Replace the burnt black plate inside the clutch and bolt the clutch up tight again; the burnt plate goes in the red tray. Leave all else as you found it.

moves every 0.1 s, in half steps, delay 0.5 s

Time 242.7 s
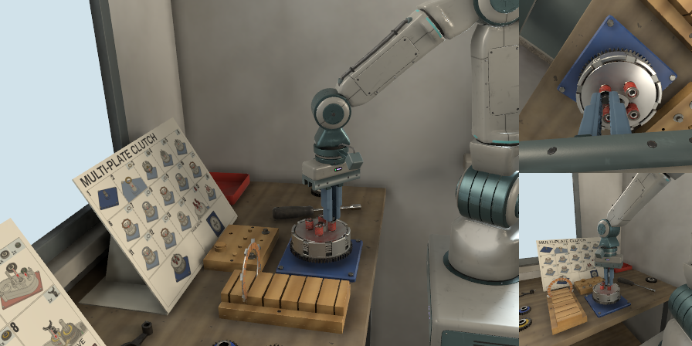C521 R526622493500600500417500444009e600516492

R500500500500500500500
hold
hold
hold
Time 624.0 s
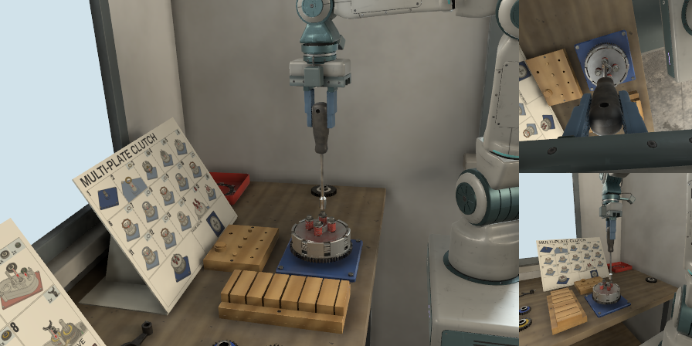C521 R522574500500600500594500466031e604518469

R490498496500390500500
R492498494500388500500
R492500496498388500500
R492500496498390500500
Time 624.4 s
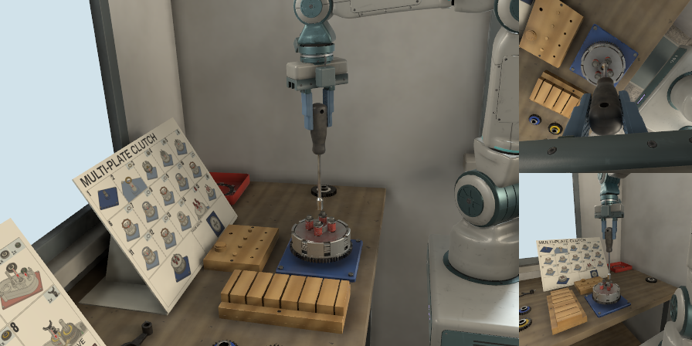C521 R521574499500600500589500547031e605516476

R492500496500390500500
R492500496500388500500
R492498496500388500500
R494498498500390502500
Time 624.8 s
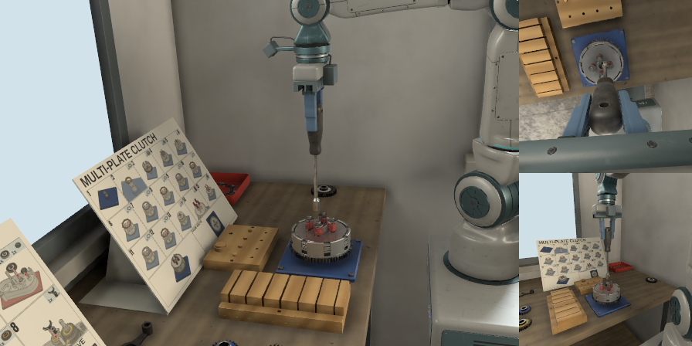C521 R519574498501600500525499597031e604516481

R496498498500390502500
R496500498500388500500
R494500498500388500500
R496502500500388500500
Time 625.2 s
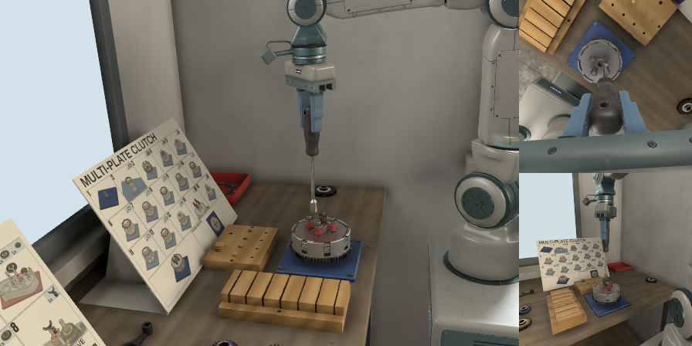C521 R517574497501600500446500584031e603516484

R500502498500388500500
R500502500498390500500
R500502500498396500500
R500502500500434500500
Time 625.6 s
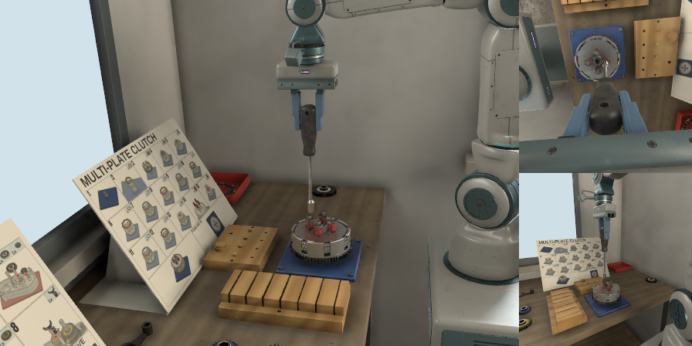C521 R516574496500600501400500506031e603516485

hold
R500498500500496500500
hold
hold
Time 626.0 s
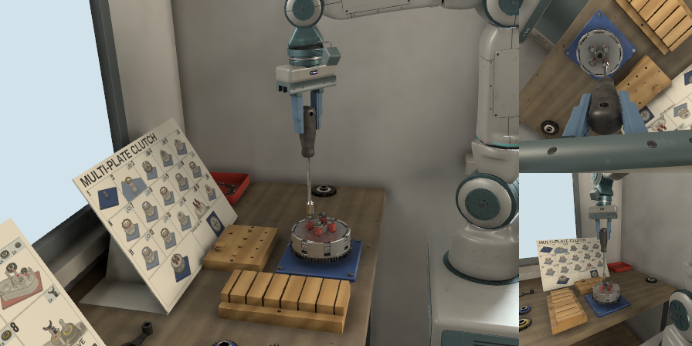C521 R515574496500600500421500438031e603516486

R500500500
R498502500500498500500
R494504500
R496506500500498500500
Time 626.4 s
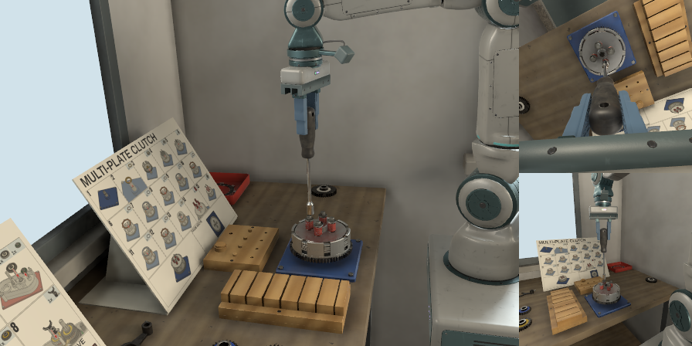C521 R515575496500600500443500418031e603516486

R498510500
R500510500
R500510500500508500500
R500506500500544502500
R502502500500584502500
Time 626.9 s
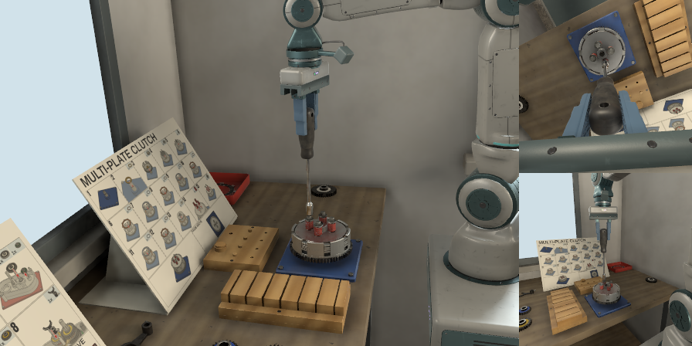C521 R515575496500600500444500417031e602516486

R500500500500606502500
R500500500500610500500
R500500500500608500500e498500492
R500500500500608500500
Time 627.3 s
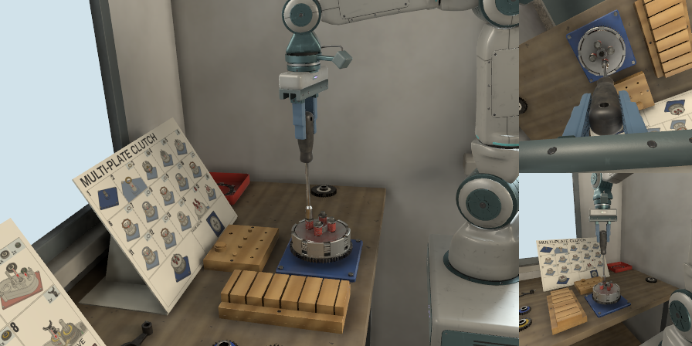C521 R515577496500600500442500418031e602516487

R500500500500610500500
R500500498500608500500
R500498500500608502500
R500498500500610502500
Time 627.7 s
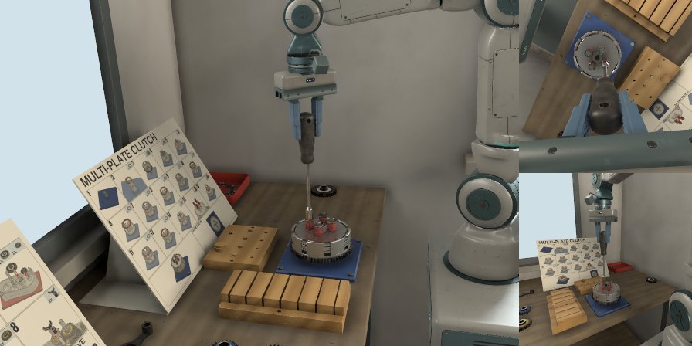C521 R515578496500600501403500476031e602516486

R500498500498610500500
R500498500500610500500
R500498498500610502500
R500498500500610502500
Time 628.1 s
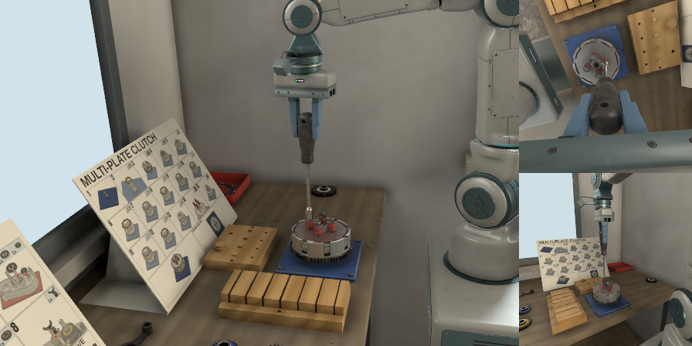C521 R515578496500600501415500553031e602516485

R500498500500610502500
R500498500500610500500
R500498500500610502500
R500498500500612502500e500500490
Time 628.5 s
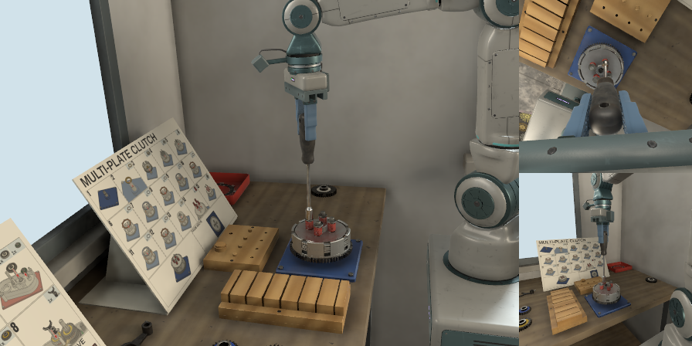C521 R515578496501600501481500598031e602516485

R500498500500612500500
R500498500500608500500
R500498500500588500500
R500498498500566500500
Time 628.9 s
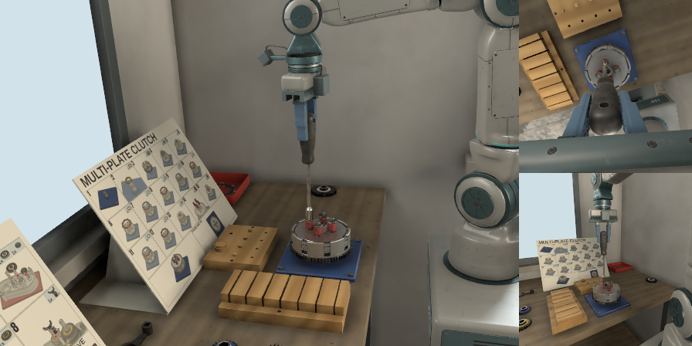C521 R515578496501600500557499582031e601516485

R500498498500556500500
R500498500500554500500
R500498500500554500500
R500498500500554500500
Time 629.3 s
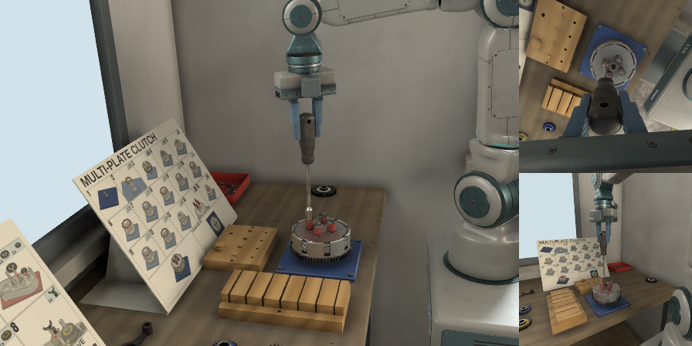C521 R515578496500600499599500516031e601516484

R500498500500554500500
R500498500500554500500e498500490
R500498500500554500500
R500498498500552500500
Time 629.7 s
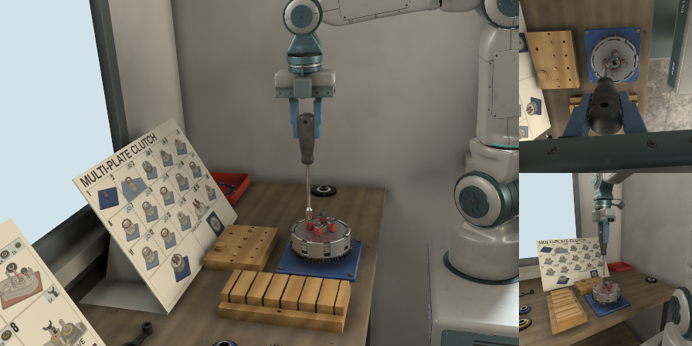C521 R515578496500600499596500473031e602516484

R500498498500534500500
hold
hold
R500498500500494500500
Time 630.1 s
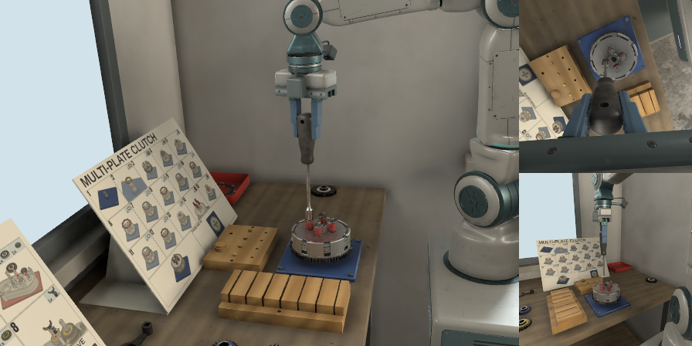C521 R515578496500600499580500440031e602516483

R500498500500484500500
R500494500500486500500
R500490500
R500486500
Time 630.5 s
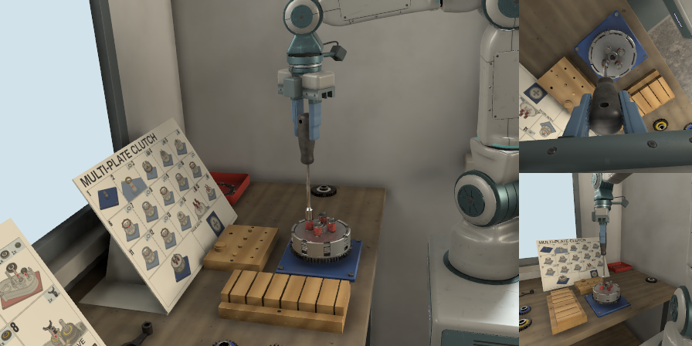C521 R515578496500600500565500424031e602516482

R500486500
R502488500
R500488500500492500500
R500492500500452500500
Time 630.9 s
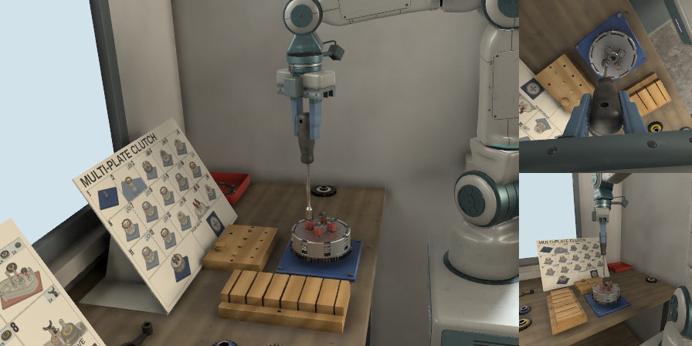C521 R515577496500600500571500429031e602516482

R502498500500410500500
R506500498500390500500
R508500498500386500500
R510500498500386500500
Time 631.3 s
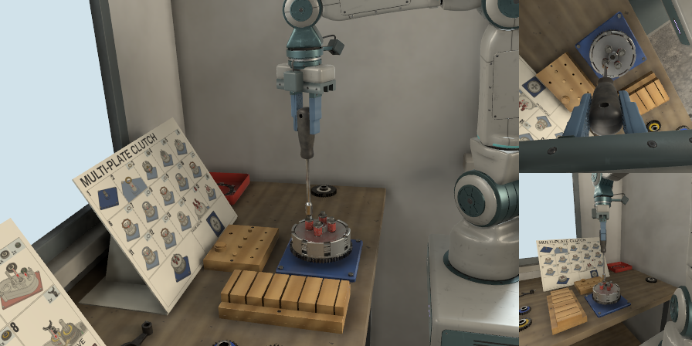C521 R515575496500600500571500430031e602516482

R512498496500386500500
R514498496500386500500
R514500496500386500500
R516500496500384498500
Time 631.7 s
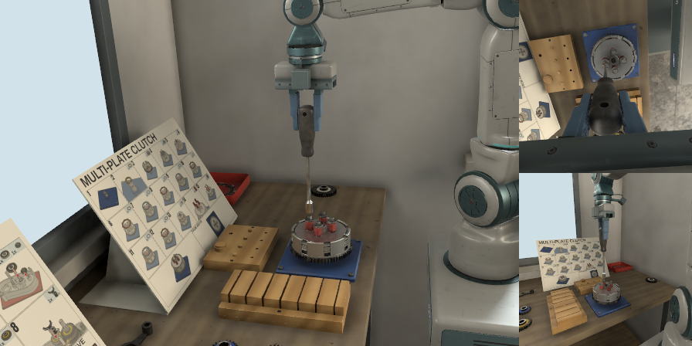C521 R515574496500600500598500478031e602516483

R516498494500384498500
R516498494500386500500
R516500494498386500500
R514500494498384500500e514502488
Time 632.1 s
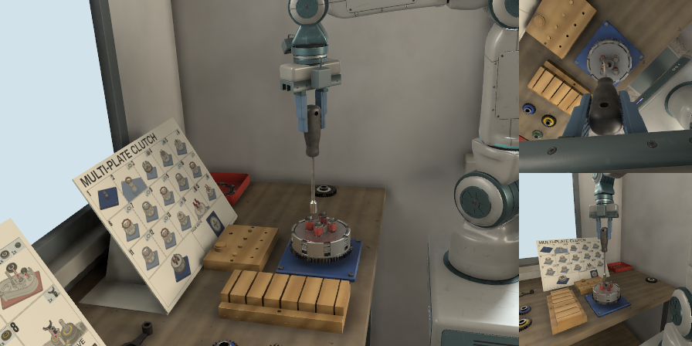C521 R518574495500600500581500559031e604516481

R514500496500384500500
R514500496500386500500
R512498496500386500500
R508498498500384500500
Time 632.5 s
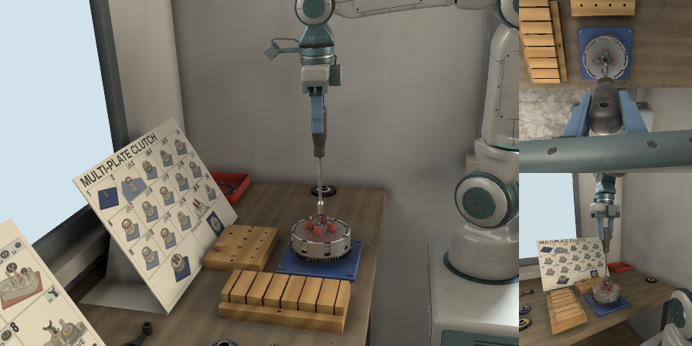C521 R521574494500600500508500600031e607516480

R508500496500384500500
R506502498500386500500
R504502500498386500500
R502502500498386500500
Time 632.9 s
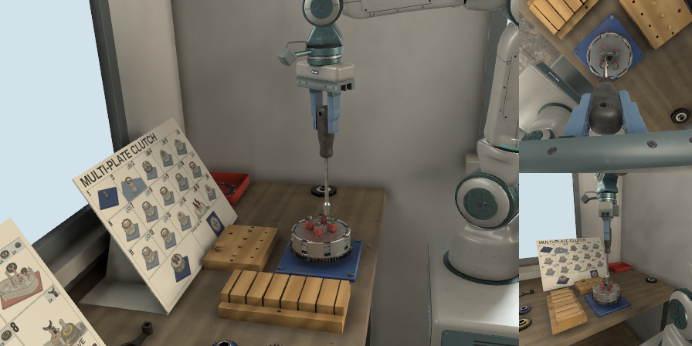C521 R525574493500600500430500571031e611516478

R500502500500392500500
R500502500500432500500
R500500500500476500500
hold
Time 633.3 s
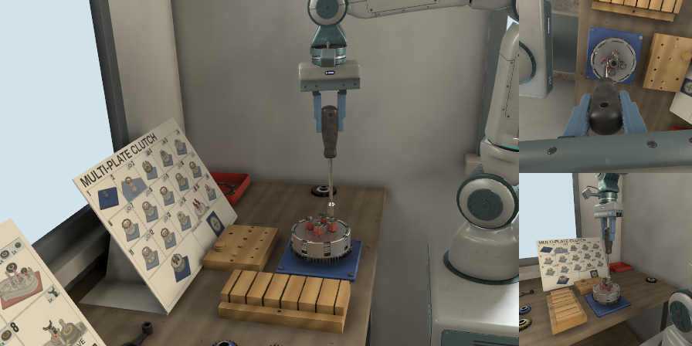C521 R526574492500600501400500494031e613516480

hold
R500500500
R498504502500498500500
R498506502
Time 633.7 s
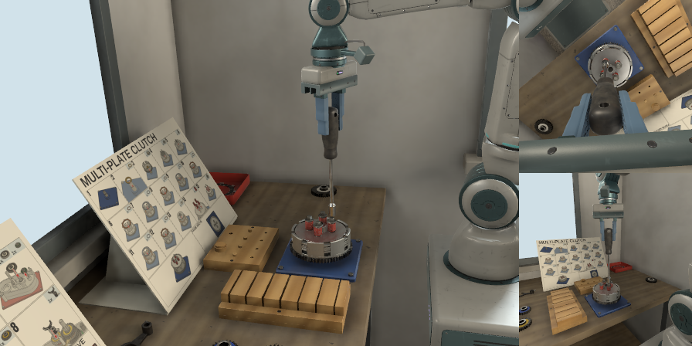C521 R526575492500600500429500430031e613516482

R498508500
R500510500
R500510500
R500508500500524500500
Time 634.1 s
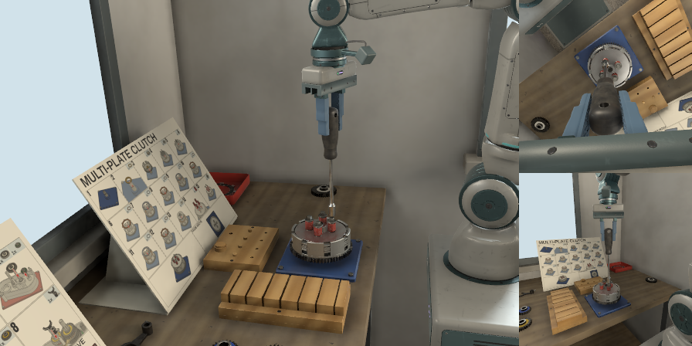C521 R526575493500600500430500429031e613516482

R500504500500568502500
R500500500500598502500e500502486
R500500500500608500500
R500500500500608500500
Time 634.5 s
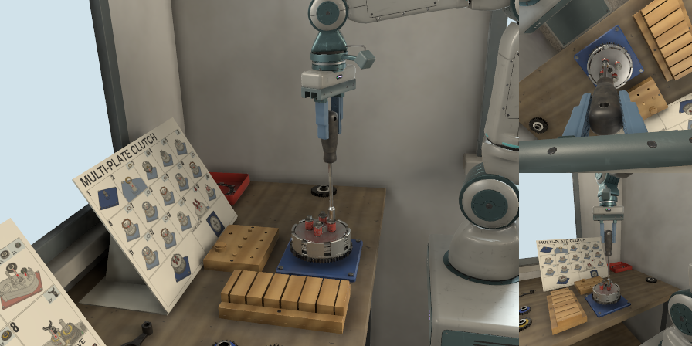C521 R526577493500600500430500428031e613516482

R500500500500608502500
R500498498500610502500
R500498498500610500500e498500484
R500498500500608502500
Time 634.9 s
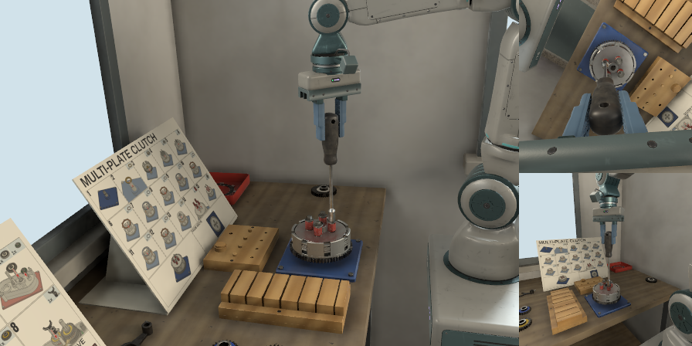C521 R526578493500600500404500473031e613516481

R500498500500608502500
R500498500500608502500
R500498500500610502500
R500498500500610502500e496504480
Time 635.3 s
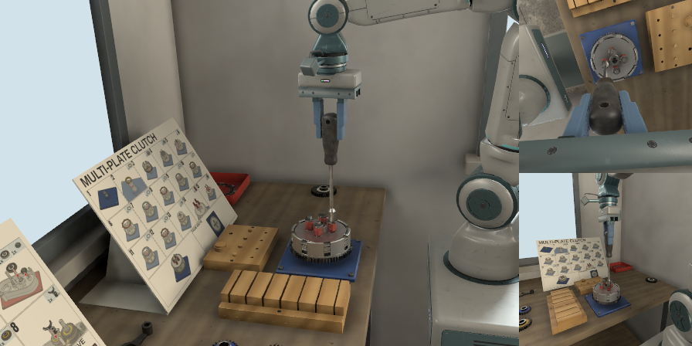C521 R526578493500600501414500552031e613516479

R500498500500610502500
R498498500500610500500
R500498500500610502500e494504474
R500498500500610502500
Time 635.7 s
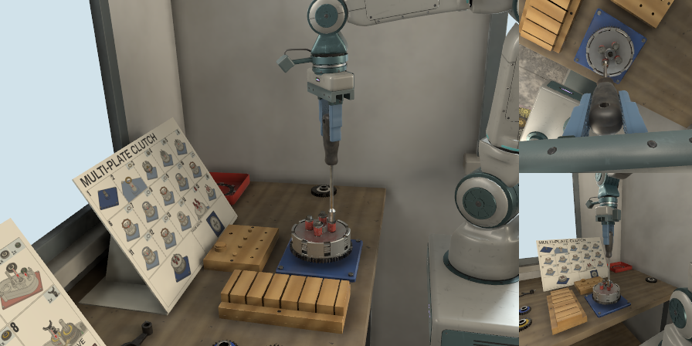C521 R526578493501600501478499598031e612516476

R500498500500610502500
R500498500500610500500e490510462
R500498500500612500500
R500498498502598500500
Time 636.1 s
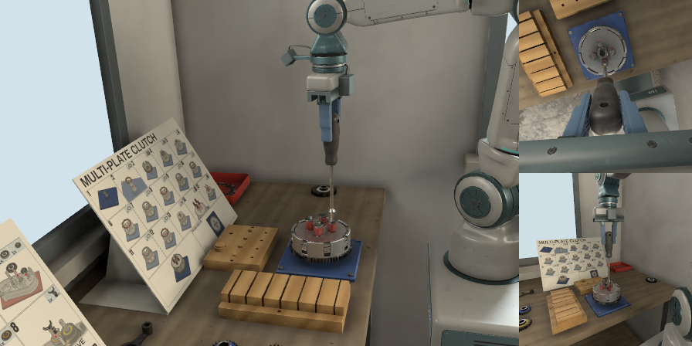C521 R526578493501600500556499583031e611517472

R500496500500574500500
R500496500500560500500
R500500500500496500500
hold
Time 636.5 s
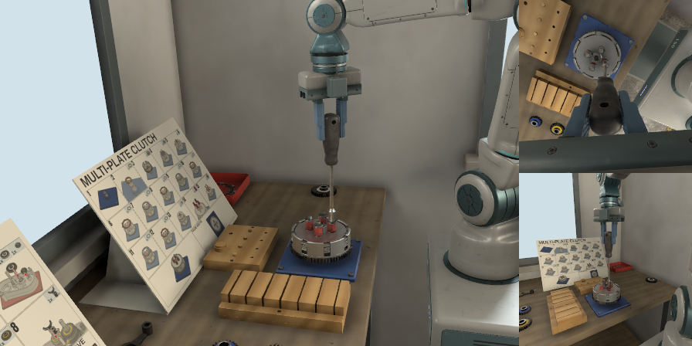C521 R526578493501600499599500517031e609518466

hold
hold
hold
hold
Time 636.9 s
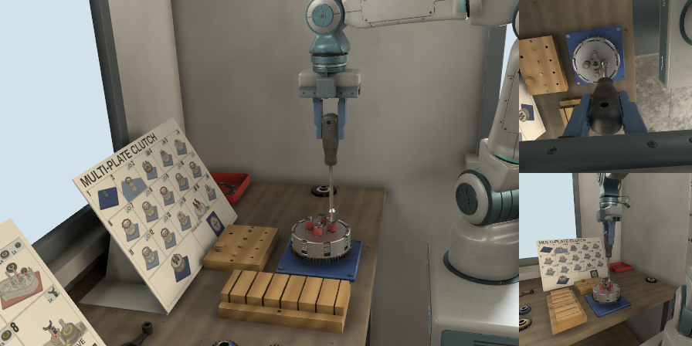C521 R526578492500600500595500469031e607520459

R500496500
R500494500500506500500
R500494500500548500500e490510472
R500496500500592500500
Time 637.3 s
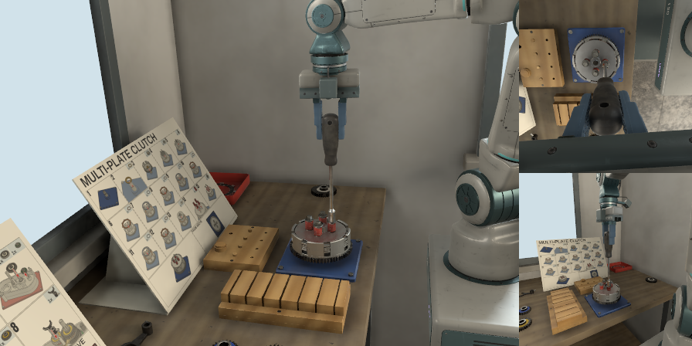C521 R526578492500600500598500481031e608520461

R500498498500610500500e468524436
R500498500500608500500
R500498500500572500500
hold
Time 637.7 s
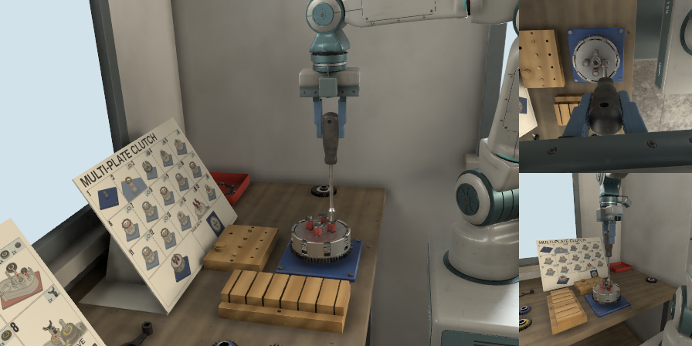C521 R526577493500600499597500475031e608520461

R502498500500508500500
hold
R500498500500502500500
R500498500500494500500
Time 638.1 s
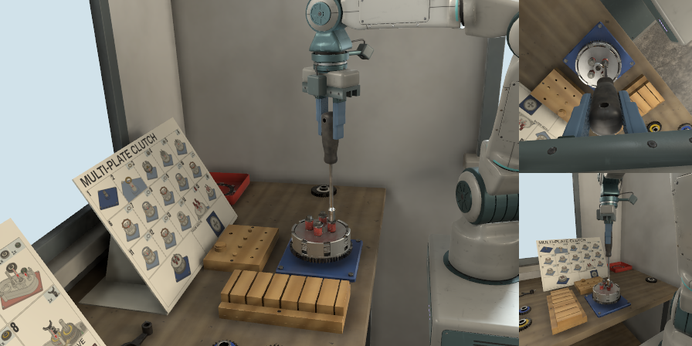C521 R526577493500600499555500416031e602524449

R500498500500484500500
R500494500500486500500
R500490500
R500488500
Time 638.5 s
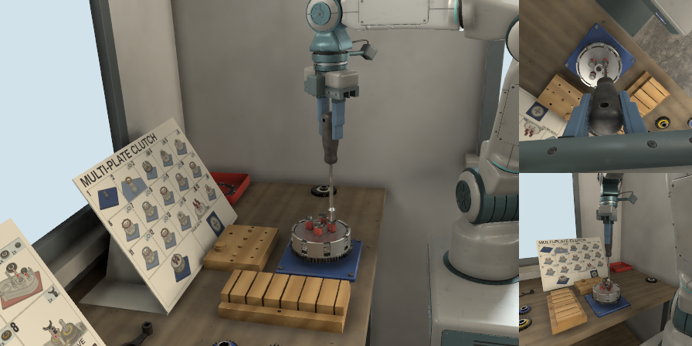C521 R526577492500600500551500414031e601525447

R500488500
R500488502
R500490500500492500500
R500494500500454500500
